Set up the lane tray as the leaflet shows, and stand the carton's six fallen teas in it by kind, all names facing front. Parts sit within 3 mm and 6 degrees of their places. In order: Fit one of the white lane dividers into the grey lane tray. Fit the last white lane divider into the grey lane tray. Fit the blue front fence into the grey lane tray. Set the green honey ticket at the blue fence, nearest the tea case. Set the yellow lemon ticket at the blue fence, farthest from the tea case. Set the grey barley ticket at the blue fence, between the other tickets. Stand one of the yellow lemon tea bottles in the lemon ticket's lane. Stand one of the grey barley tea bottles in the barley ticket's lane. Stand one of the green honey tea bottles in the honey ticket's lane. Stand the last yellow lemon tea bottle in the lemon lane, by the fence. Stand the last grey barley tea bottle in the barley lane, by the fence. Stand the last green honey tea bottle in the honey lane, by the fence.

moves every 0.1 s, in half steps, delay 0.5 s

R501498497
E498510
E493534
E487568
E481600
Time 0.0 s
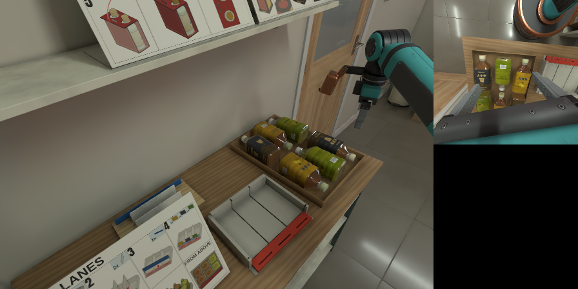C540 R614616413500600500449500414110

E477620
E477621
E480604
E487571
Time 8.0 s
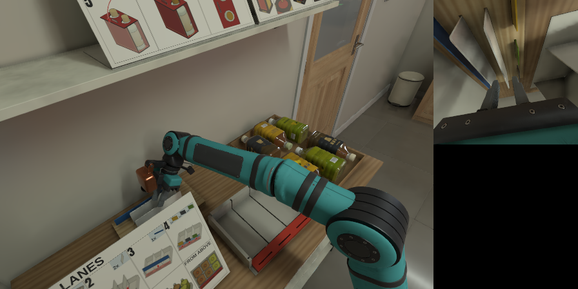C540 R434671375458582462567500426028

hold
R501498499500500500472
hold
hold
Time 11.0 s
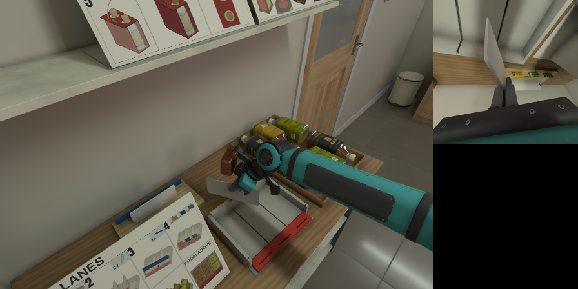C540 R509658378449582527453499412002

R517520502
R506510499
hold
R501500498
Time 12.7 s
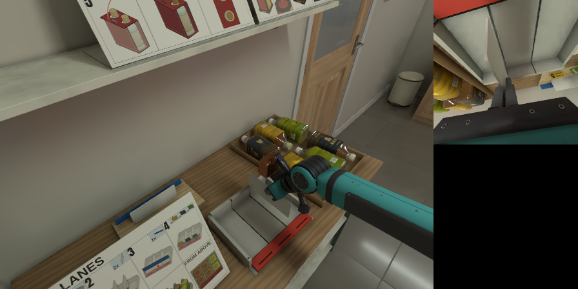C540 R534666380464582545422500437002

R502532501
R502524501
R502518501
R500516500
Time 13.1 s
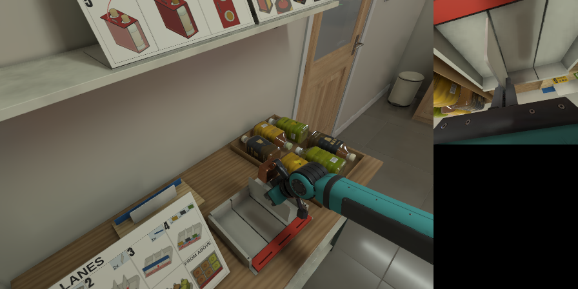C540 R534674380464582545422500437002

R500512500
R500508500
hold
hold
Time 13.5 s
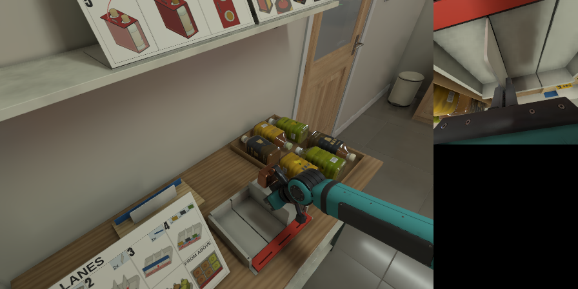C540 R534679380464582545422500437002

R501502498500500500512
hold
hold
hold
R501494498
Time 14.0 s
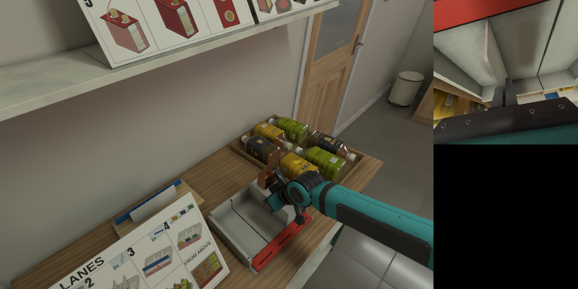C540 R533681380464582545422500437002

R501484498
R501470498500500500508
R501446498
R497424500500498500513
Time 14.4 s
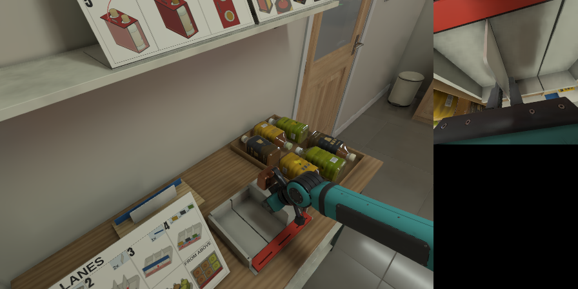C540 R533681380464582545422500437014

R479412501500492500500
R453416501500480500500
R415436502500464500500
R380458504500448500500
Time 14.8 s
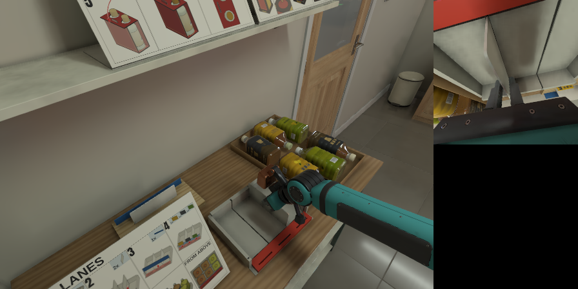C540 R533678380464582544422500437022

R349476504499436501500
R333488505500428503500
R325492502500424503500
R324494502499424503500
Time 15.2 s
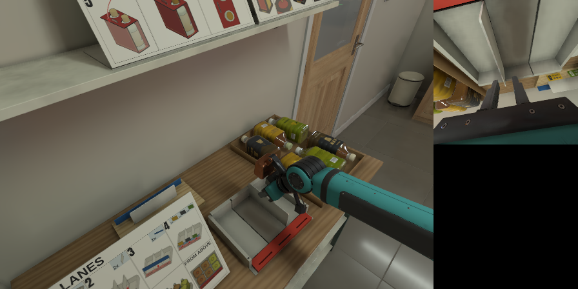C540 R527665380461582541428500431028

R325496501499422503500
R325496501499422503500
R326496501500422502500
R327496500500422502500
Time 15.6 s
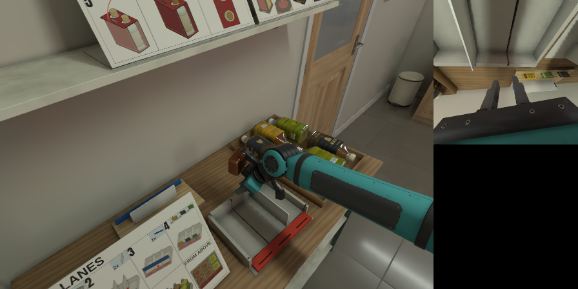C540 R502662382449582524458501409028

R326496500500424502500
R329496501498424502500
R336498501498426502500
R348502502497430503500
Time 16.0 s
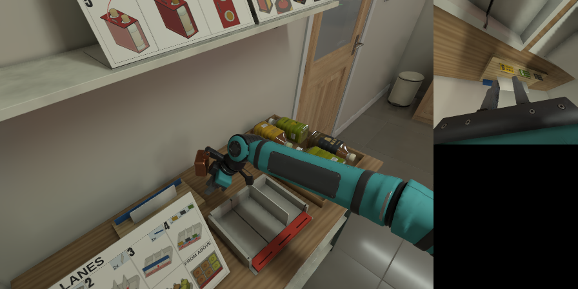C540 R473661382444583500500500400028

R377512501498442504500
R408520500499456502500
R445522498499474502500
R473520499
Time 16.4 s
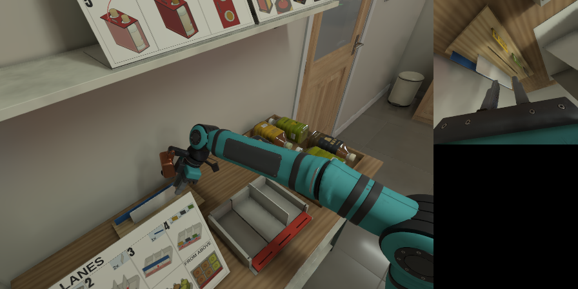C540 R446661383449583477541500409028

hold
hold
hold
hold
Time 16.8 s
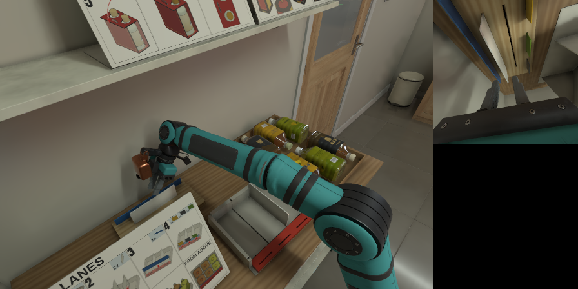C540 R428664383457582463565500424028

hold
R501506499
R501516499
R500534497
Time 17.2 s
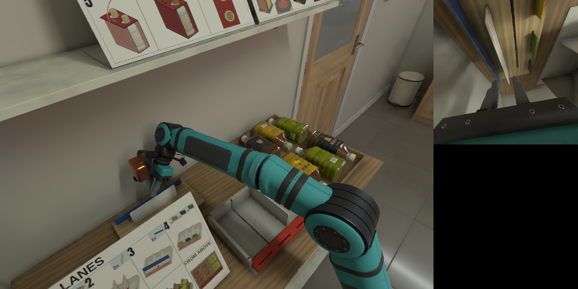C540 R427665383457582462566500425028

R500550497
R500560497
R501562499
R501552499
R501536499
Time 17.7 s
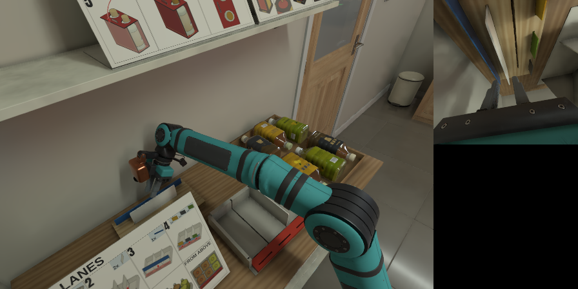C540 R427667383457582462566500425028

R501520499
hold
hold
R500498497500498500472
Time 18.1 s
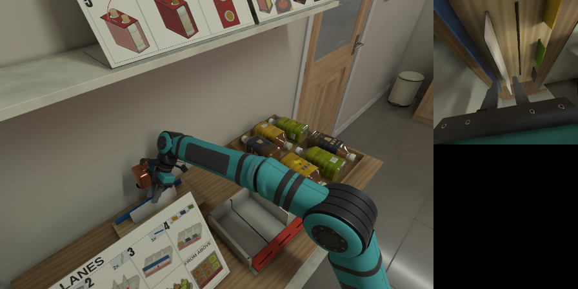C540 R427677383457582462566500425028

hold
hold
hold
R501496499
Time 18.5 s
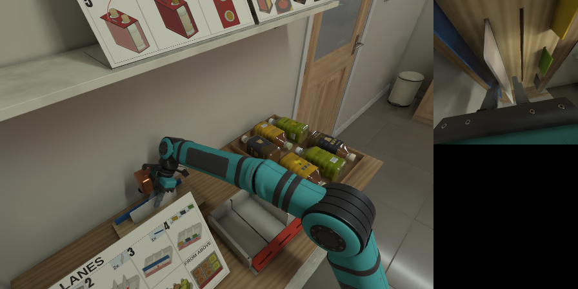C540 R427681383457582462566500425028

hold
hold
hold
hold
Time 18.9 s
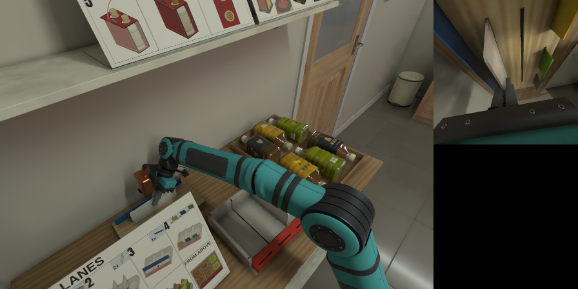C540 R427681383457582462567500426002

R503496497
R501494496
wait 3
R501490499
R501482499
R501458499
R504436498500502500500
R516414501500508500500
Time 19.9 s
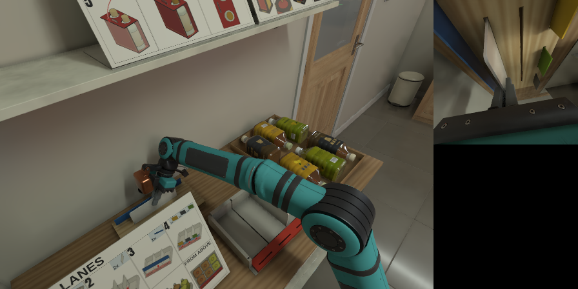C540 R427680383457582462567500426002

R533404502500516500500
R564414506502532501500
R597434508502548501500
R631458513502564501500
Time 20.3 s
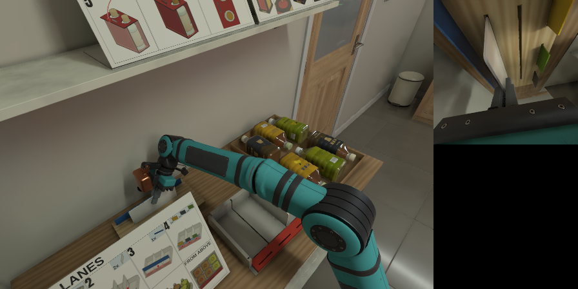C540 R427676383457582462567500425002

R652474516500576500500
R662486516501582498500
R666492511501582498500
R665494495502582499500
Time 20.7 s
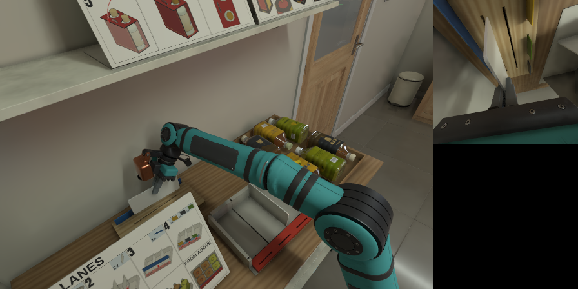C540 R435662384452582468555500416002

R661492477502584500500
R656492455502584500500
R653492435502584498500
R649492422502584498500
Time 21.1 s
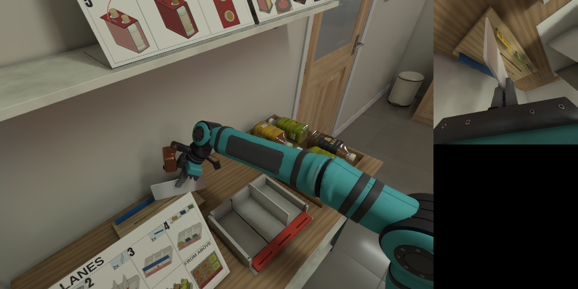C540 R460659387443582491515499401002

R647494417501582497500
R634500424502574499500
R617510434500564500500
R586520451500548500500
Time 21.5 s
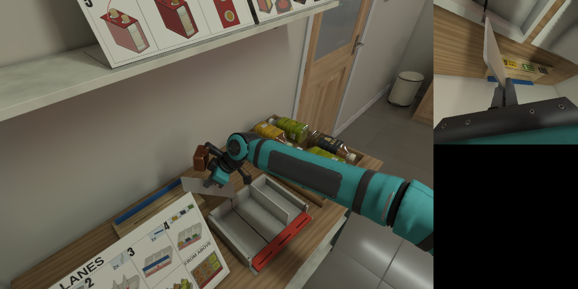C540 R485658381445582518468499405002

R556528467500532500500
R529526483
R514518493
R505510497
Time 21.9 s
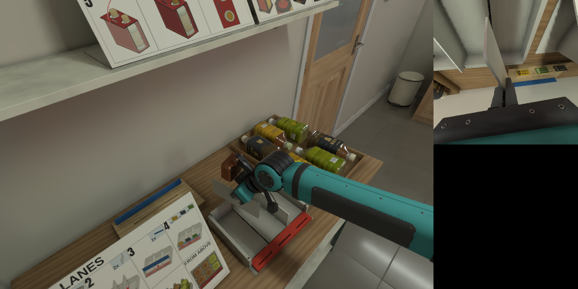C540 R508658369457582539432500427002

hold
hold
hold
R501500498
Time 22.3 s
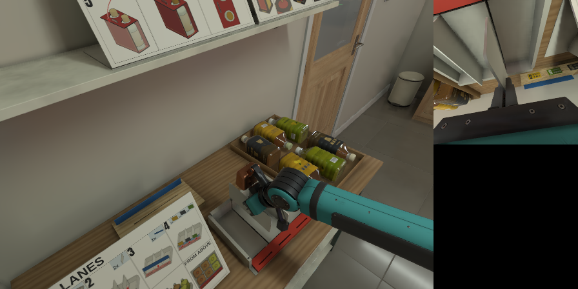C540 R515663365463581545422500437002

R502504501
R502508501
R502512501
R501514498
R501518498
R501530498
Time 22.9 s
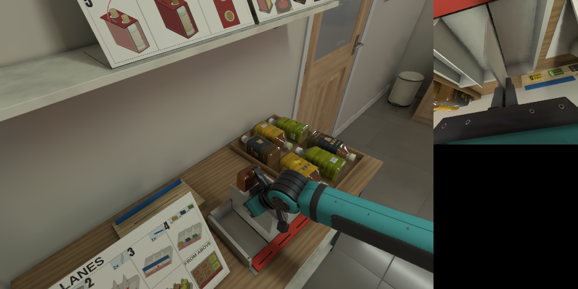C540 R515663365463582545422500437002

R501542498
R501552498
R501552498
R501544498
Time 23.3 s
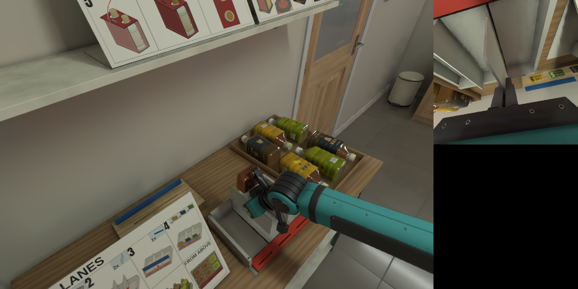C540 R515666365463582545422500437002

R500532500500500500500
R500524500
R500518500
R500514500
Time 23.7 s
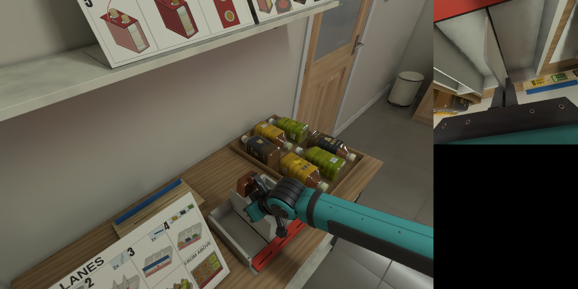C540 R515673365464582545422500437002

R500512500
hold
hold
hold
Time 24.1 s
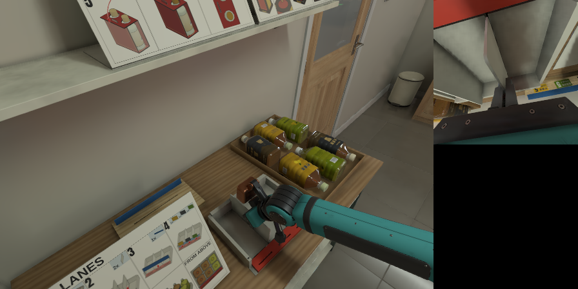C540 R515679365464582545422500437002

hold
hold
hold
R500500500
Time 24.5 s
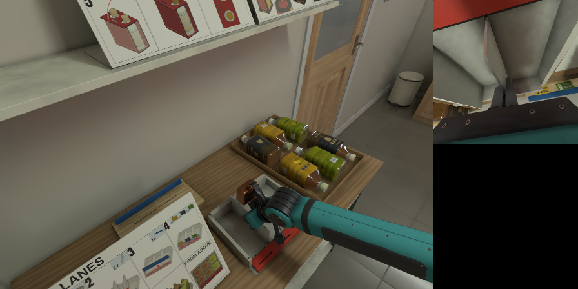C540 R514681366464582545422500437002

R500500500500500500500
hold
hold
R500500500500500500512
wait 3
R501492498
R501482498
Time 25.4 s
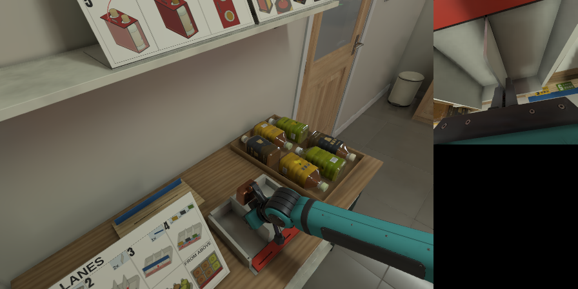C540 R514681366464582545422500437014

R501460498500500500508
R501434498
R493418505500496500505
R477414512500488500500
R449428531500474500500
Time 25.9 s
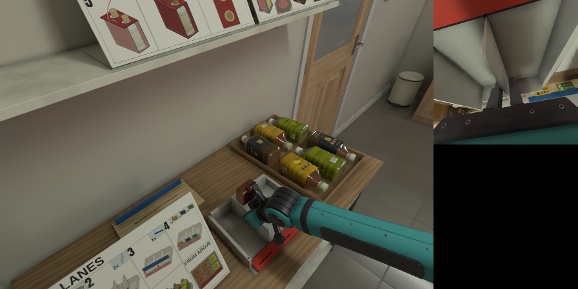C540 R514680366464582545422500437014

R416452550500456497500
R389478566500442497500
R369494577500432497500
R360504581499426498500
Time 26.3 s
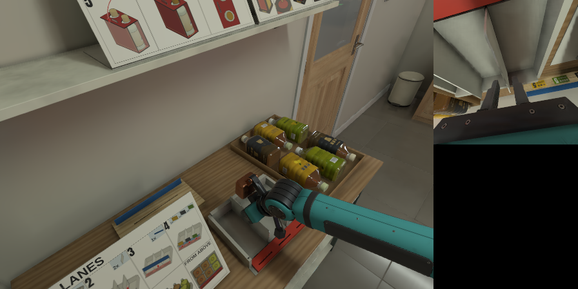C540 R513669366463582544423500436028

R357506581499424498500
R353508573502424499500
R349508560502424499500
R343508541502422499500
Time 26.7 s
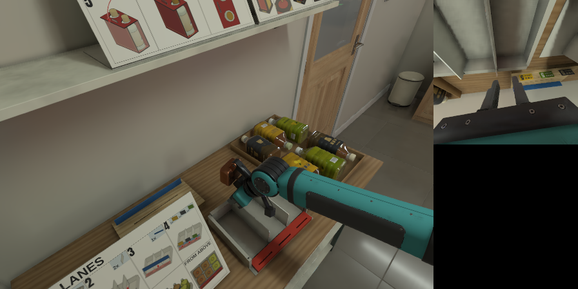C540 R497664376454583532444501417028

R339508521502422498500
R334508503502422498500
R332508493502422498500
R336510489500424500500
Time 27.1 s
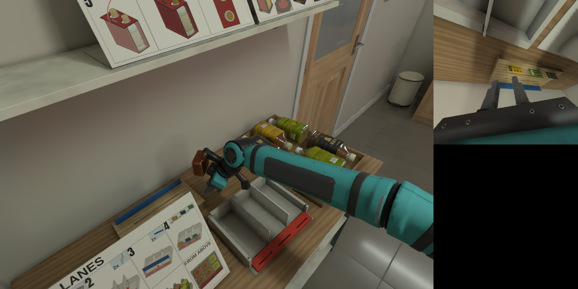C540 R473665388447584511484502401028

R343514489500428500500
R364518490500438500500
R394524492502450501500
R429526492502466501500
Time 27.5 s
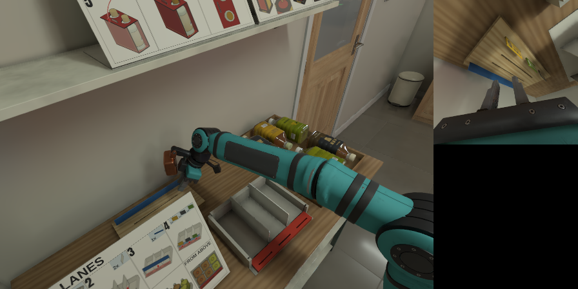C540 R447667391449585489527503404028

R462524494
R484516497500492500500
hold
hold
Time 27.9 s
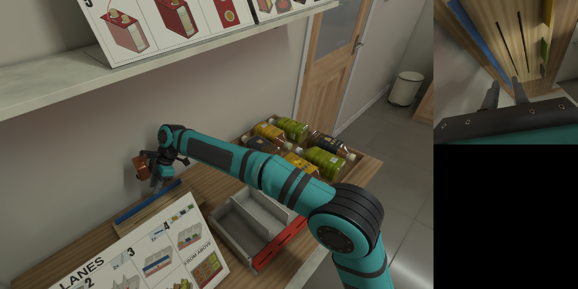C540 R424670390457586471560503420028

hold
hold
R500498497
hold
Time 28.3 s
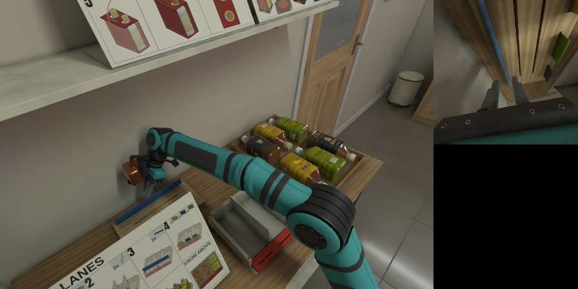C540 R419674389460586468567504425028

R501498496
hold
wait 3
R501504499
R501512499
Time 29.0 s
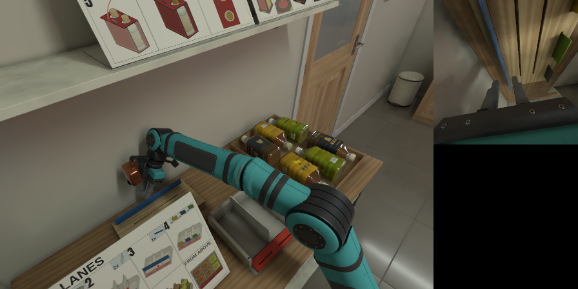C540 R418674389460586468566504425028

R501526499
R500538500
R500548500
R500550500
R501542499
